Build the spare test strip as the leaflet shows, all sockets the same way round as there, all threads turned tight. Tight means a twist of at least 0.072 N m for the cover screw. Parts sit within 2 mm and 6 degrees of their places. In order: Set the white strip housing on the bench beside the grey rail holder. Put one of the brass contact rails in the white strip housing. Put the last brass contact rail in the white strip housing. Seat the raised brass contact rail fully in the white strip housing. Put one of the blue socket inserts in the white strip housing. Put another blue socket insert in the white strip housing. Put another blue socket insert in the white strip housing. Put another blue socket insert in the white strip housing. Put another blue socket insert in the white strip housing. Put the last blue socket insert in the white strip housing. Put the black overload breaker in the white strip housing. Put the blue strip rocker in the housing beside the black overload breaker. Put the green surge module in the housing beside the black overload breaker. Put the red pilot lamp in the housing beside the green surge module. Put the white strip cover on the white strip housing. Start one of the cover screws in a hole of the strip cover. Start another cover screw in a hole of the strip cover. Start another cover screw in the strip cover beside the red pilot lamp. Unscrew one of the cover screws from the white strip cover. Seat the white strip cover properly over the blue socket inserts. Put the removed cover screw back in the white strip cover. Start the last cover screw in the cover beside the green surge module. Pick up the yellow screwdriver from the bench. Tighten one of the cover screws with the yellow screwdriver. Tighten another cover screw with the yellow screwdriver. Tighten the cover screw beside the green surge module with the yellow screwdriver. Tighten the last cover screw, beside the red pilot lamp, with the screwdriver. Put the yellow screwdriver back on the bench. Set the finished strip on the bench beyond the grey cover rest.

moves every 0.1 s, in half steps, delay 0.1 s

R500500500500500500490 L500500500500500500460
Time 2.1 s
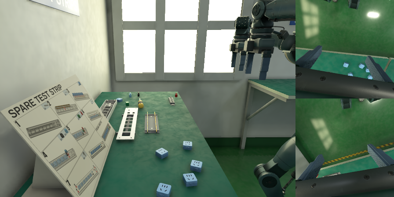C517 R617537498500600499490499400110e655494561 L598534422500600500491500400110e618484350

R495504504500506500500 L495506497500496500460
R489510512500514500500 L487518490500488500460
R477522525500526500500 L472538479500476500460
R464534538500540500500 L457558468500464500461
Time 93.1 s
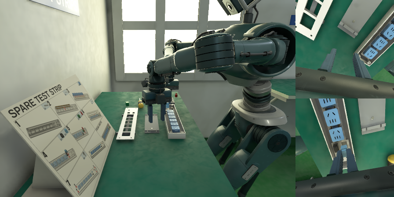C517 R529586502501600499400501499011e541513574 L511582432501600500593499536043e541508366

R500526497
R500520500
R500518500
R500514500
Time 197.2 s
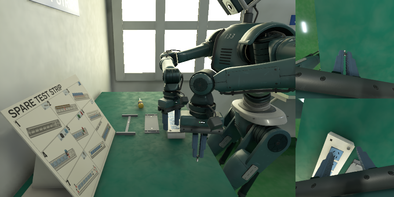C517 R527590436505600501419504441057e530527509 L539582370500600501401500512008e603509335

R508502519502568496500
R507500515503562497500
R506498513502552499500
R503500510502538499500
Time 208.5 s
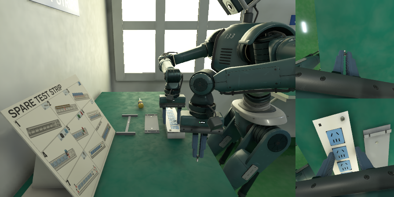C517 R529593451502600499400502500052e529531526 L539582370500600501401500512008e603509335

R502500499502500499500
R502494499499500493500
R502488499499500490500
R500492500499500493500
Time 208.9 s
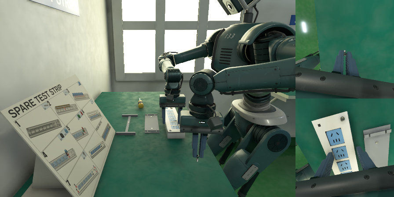C517 R529592451503600499400503500058e528531526 L539582370500600501401500512008e603509335

R502496499
hold
hold
R499500511502500499500
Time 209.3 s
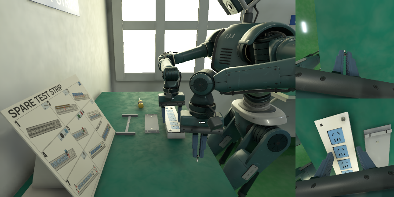C517 R529591451506600499400506500058e528531526 L539582370500600501401500512008e603509335

R499502524
R500502534
R500502537499500498500
R498502535
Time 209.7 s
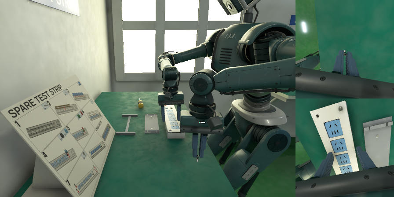C517 R529591457507600499400507500058e528531530 L539582370500600501401500512008e603509335

R500502528
R500502516502500499500
hold
R500500500
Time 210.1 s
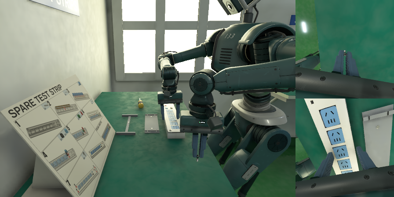C517 R529591462508600499400508500058e529531536 L539582370500600501401500512008e603509335

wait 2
R500502500
hold
R500504500
R500506500
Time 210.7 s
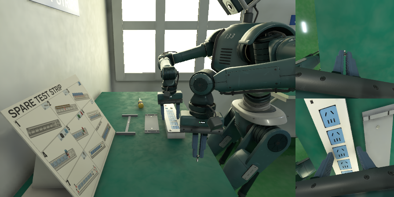C517 R529592462508600499400508500058e529531536 L539582370500600501401500512008e603509335

R502506499
hold
hold
R498500501500500500492
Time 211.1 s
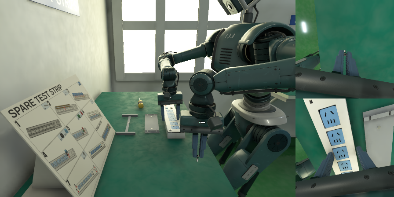C517 R529592462508600499400508500058e529531536 L539582370500600501401500512008e603509335

hold
hold
hold
hold
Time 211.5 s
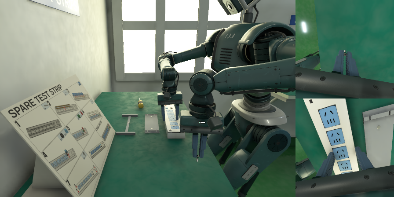C517 R529592462508600499400508500052e529531536 L539582370500600501401500512008e603509335

R500502500499500496500
R500504500501500492500
R500506500
R500506500
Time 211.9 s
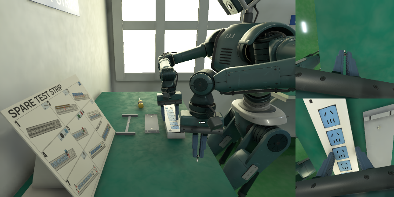C517 R529593462511599499401511500052e529532536 L539582370500600501401500512008e603509335

R500508500500500503500
R500510500
hold
hold
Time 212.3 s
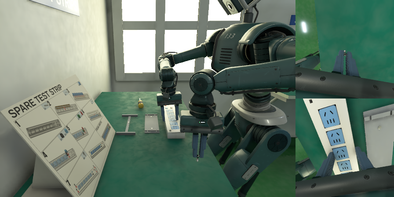C517 R529593462510599499401510500052e529532535 L539582370500600501401500512008e603509335

hold
R500508500500500503500
R500506500500500506500
R500504500499500508500
R499502498499500508500
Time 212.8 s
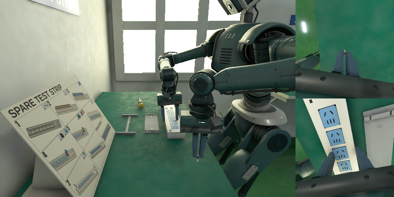C517 R529593462509600499400509500052e529531536 L539582370500600501401500512008e603509335

R497502500499500508500
R497502500499500508500
R497502500
R497502500
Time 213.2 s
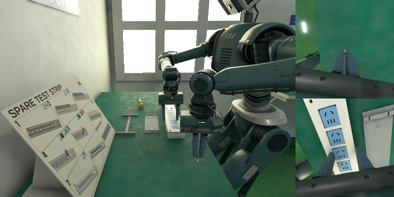C517 R529593462504600499400504500052e529531536 L539582370500600501401500512008e603509335

hold
hold
R497502500501500504500
R497502500500500506500
hold
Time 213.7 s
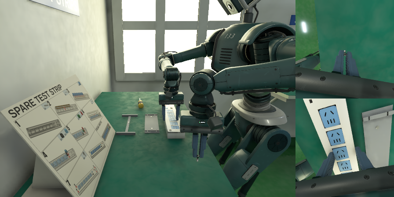C517 R529592462502600499400502500052e529531536 L539582370500600501401500512008e603509335

R497502500500502503506
hold
hold
hold
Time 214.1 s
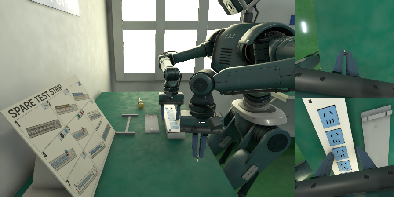C517 R528593462501600499400501500058e529531536 L539582370500600501401500512008e603509335

R500500500500500500500
R500494500500500494500
R502488499499500490500
R502490499
R500496500500500497500
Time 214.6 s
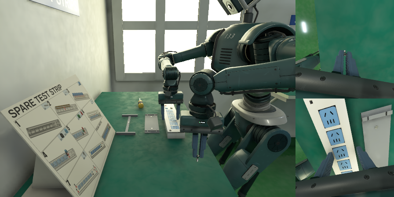C517 R529591461505600499400505500058e529530536 L539582370500600501401500512008e603509335

hold
R500500500
hold
R498502501500500497500
R498506501
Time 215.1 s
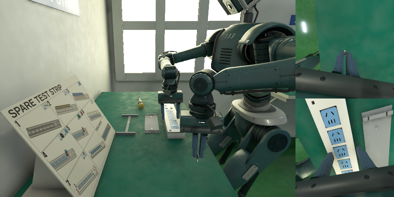C517 R529591461506600499400506500058e529530536 L539582370500600501401500512008e603509335

R498508501500500497500
R500508500
hold
R502504499
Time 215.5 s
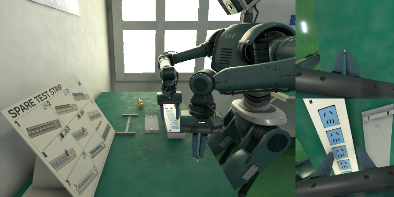C517 R528592462508600499400508500058e529531536 L539582370500600501401500512008e603509335

R500502500500500500492
hold
hold
hold
